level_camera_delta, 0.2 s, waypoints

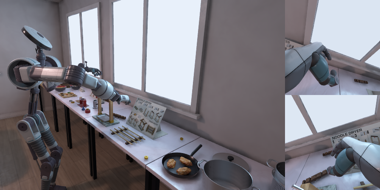R -183 538 1710, -23 66 72, 94 -3 33, 48, tips 22 24 153, 30 92 154, 6 93 155. L -535 365 2278, 69 58 -43, -52 0 -85, 28, tips 25 -25 133, 25 -92 135, 9 -55 93. Base. Camera 1577, 1 26 97, 100 -3 0

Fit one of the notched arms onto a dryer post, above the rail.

R497529549499488500499t500500500i500500500m500500500 L500500500500500500501t500499500i500500499m500500500 B500500500
